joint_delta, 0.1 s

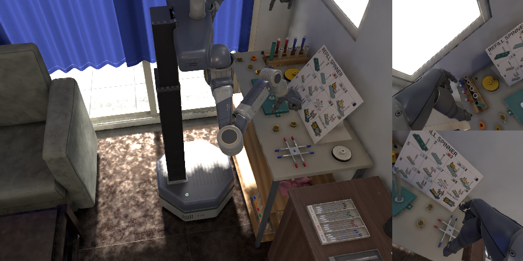R joints 88 75 -77 132 63 -81 40, 383 -280 1021, 0 0 -100, 100 0 0, 72, tips 15 -12 123, 15 105 124, 6 44 74, -10 40 66, -22 39 59. L joints 56 92 -49 97 74 -101 35, 500 268 1192, 0 -2 -100, -100 0 0, 57, tips 15 5 125, 15 -92 126, 6 -44 75, -10 -40 66, -21 -39 60. Torso joints 590. Base. Camera -152 -1248 2069, 9 65 -75, 99 -15 -2

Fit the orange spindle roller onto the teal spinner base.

R500500500500500500500501t500500500i500500501m500500500r500501500l500500500 L541436498577496506521486t500489500i500510500m500500501r500500501l500500500
